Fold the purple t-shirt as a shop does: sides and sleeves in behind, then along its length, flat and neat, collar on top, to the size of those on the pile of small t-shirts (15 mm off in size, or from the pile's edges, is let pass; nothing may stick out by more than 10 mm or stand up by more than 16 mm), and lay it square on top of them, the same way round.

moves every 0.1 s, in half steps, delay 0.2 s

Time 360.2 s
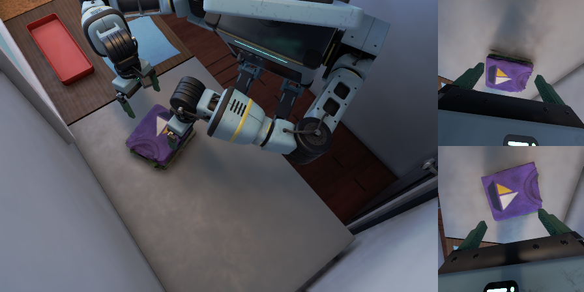C565 R450715389514598485446495416110e409688462 L483716364489599507446500416110e561679339

R512476531496500507500 L569480478496500493500e552484478
R512478531499502507500 L569482478497500492500e556476479
R512480531499500507500 L568482479498500493500e559464482
R510486527499500504500 L556488482497500494500e549470489
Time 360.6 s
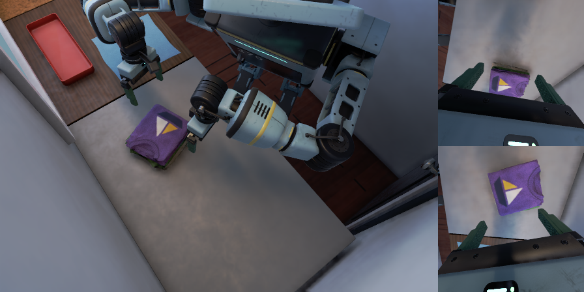C565 R452709396509598483446490417110e409685466 L498710359493600504446500416110e572677334

R507490518497500503500 L539490485
R504498510 L520498494500500497500
hold
L500500500
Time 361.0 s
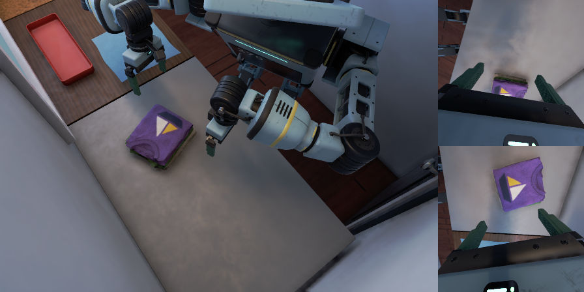C565 R454706401505598481446487417110e409683468 L509708356497600502446500416110e583671331

hold
hold
hold
hold
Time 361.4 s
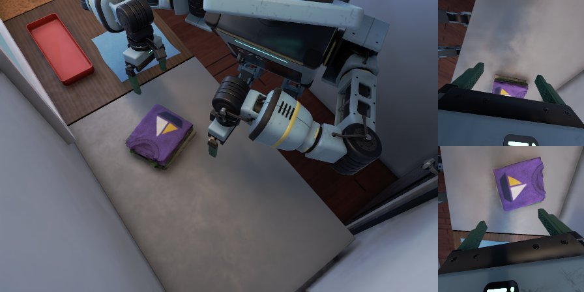C565 R454706402505598481446486417110e409683468 L511707355497600502446500416110e583671331

hold
hold
hold
hold
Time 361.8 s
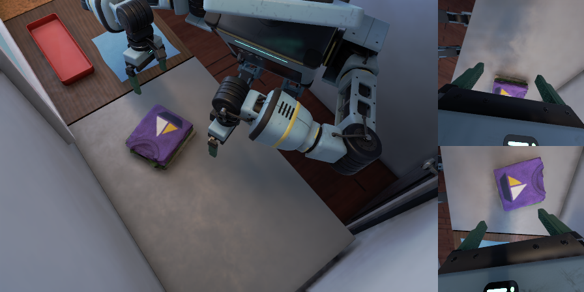C565 R454706402505598481446486417110e409683468 L511707355497600502446500416110e583671331

hold
hold
hold
hold
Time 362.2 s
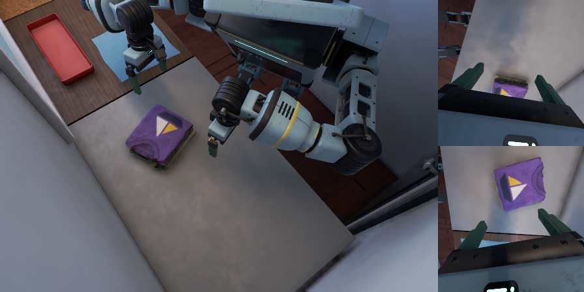C565 R454706402505598481446486417110e409683468 L511707355497600502446500416110e583671331

done
